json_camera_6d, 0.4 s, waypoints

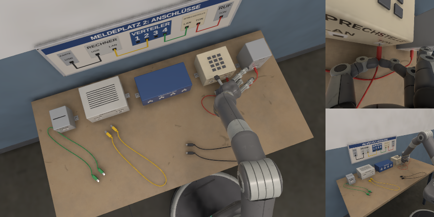R 345 -126 1240, 32 -41 85, 78 -40 -49, 0, tips 0 -15 158, 30 104 173, 0 7 159, -30 101 173. Base. Camera 2025, 1 -24 -97
{"arm": {"position": [0.345, -0.126, 1.240], "rotation": [-0.543, -0.818, -0.193, 0.777, -0.401, -0.486], "gripper": 0.000, "thumb": [0.000, -0.015, 0.158], "index": [0.030, 0.104, 0.173], "middle": [0.000, 0.007, 0.159], "ring": [-0.030, 0.101, 0.173]}, "base": [0.000, 0.000, 0.000]}

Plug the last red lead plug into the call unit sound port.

{"arm": {"position": [0.342, -0.133, 1.242], "rotation": [-0.543, -0.817, -0.195, 0.777, -0.401, -0.486], "gripper": 0.000, "thumb": [0.000, 0.001, 0.147], "index": [0.030, 0.108, 0.170], "middle": [0.000, -0.016, 0.143], "ring": [-0.030, 0.095, 0.176]}, "base": [0.000, 0.000, 0.000]}
